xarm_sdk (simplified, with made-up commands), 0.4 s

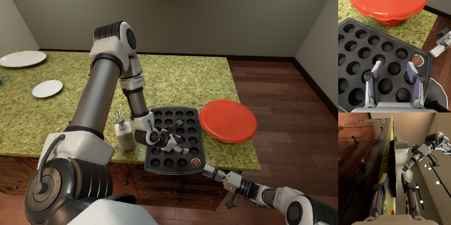R 464 175 22, -29 96 0, 0 0 100, 34. L 455 321 77, 64 -23 -73, -35 -94 0, 62. Camera 112 60 738, 49 48 -73, 70 -71 0
right.set_servo_cartesian([464.2, 175.5, 22.2, 90.0, 0.1, -162.9])
right.set_gripper_position(300)
left.set_servo_cartesian([455.0, 321.4, 76.8, -179.9, -42.7, -20.3])
left.set_gripper_position(547)

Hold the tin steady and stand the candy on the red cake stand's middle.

right.set_servo_cartesian([463.7, 178.5, 22.1, 90.0, 0.1, -163.1])
right.set_gripper_position(0)
left.set_servo_cartesian([456.5, 279.0, 79.3, -180.5, -44.0, -36.8])
left.set_gripper_position(543)
